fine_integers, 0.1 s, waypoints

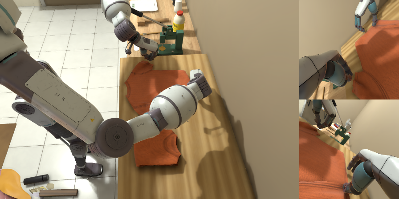R 726 9 32, 16 21 -96, 22 95 24, 50, tips 21 23 154, 30 93 155, 6 93 155. L 499 223 57, 0 23 -97, -100 -8 -2, 0, tips 20 -55 151, 28 -66 154, 6 -61 154. Base. Camera 438 -731 922, 4 60 -80, 100 -7 0
72572,863,3226,3567,29611,3432,4983,2145,2261,15359,3012,9275,15454,585,9294,15453,49898,22344,5698,-21787,20024,2375,0,1958,-5501,15124,2822,-6570,15396,598,-6086,15371,0,0,0

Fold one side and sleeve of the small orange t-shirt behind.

72588,874,2960,3538,29643,3351,5280,2071,1968,15326,3008,9280,15451,588,9300,15449,54394,19524,6194,-21611,20305,2307,59,2214,-6201,14773,3006,-5919,15148,537,-6093,15268,17,0,4
